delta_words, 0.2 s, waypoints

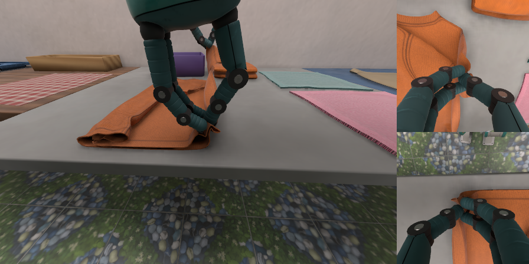R 7 74 146, 17 99 -1, -99 17 4, 0, tips 0 -8 146, 12 5 147, -12 3 146. L 27 1 421, 17 99 -1, 99 -17 -3, 0, tips 0 2 145, 12 -5 147, -12 1 145. Base. Head 11 34. Camera 117, 0 56 83, 100 0 0

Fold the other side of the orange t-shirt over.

R left 3 tipright 1t500530481i500478488m500479487 L left 12 down 1 away 1 tipright 2 open 1t500473482i500524486m500518489 B500500500 E499500
